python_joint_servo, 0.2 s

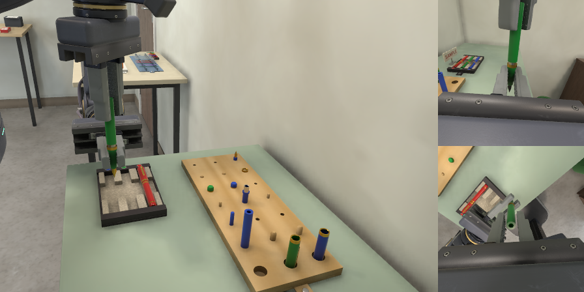R joints -17 13 -8 117 -22 55 61, 371 -194 213, 0 0 -100, -63 -78 0, 19. L joints -15 73 5 106 106 65 -1, 370 -197 136, 0 -100 0, -100 0 0, 10. Torso joints 542. Base. Camera 347 -657 374, 35 83 -43, 93 -36 6
right.servo_j([-0.297, 0.225, -0.136, 2.046, -0.382, 0.967, 1.072])
right.gripper.move(0.019)
left.servo_j([-0.260, 1.270, 0.087, 1.858, 1.856, 1.136, -0.013])
left.gripper.move(0.010)
torso.move(0.542)
base.move(0.000, 0.000, 0.000)

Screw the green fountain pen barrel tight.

right.servo_j([-0.235, 0.224, -0.067, 2.044, -0.399, 0.977, 0.568])
left.gripper.move(0.000)
